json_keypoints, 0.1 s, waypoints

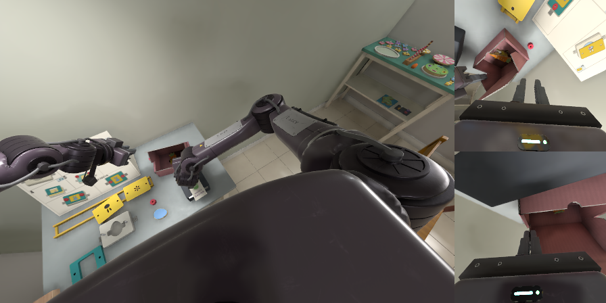R 520 -31 101, 81 -16 -56, 21 98 2, 2. L 557 160 225, 51 -27 -81, 73 63 25, 18. Base. Camera 115 -28 727, 44 -24 -86, -47 -88 0
{"right": {"points": [422.8, -12.0, 168.2, 517.8, -42.1, 100.5, 522.4, -20.7, 100.9]}, "left": {"points": [495.5, 192.6, 323.1, 571.2, 172.1, 230.2, 543.4, 148.2, 220.6]}, "base": [0.0, 0.0, 0.000]}

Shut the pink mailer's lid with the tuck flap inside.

{"right": {"points": [424.4, -13.0, 169.6, 518.7, -44.2, 101.1, 523.8, -20.4, 101.7]}, "left": {"points": [512.6, 149.6, 348.3, 594.3, 133.0, 256.3, 539.2, 109.9, 233.7]}, "base": [0.1, 0.5, -0.001]}
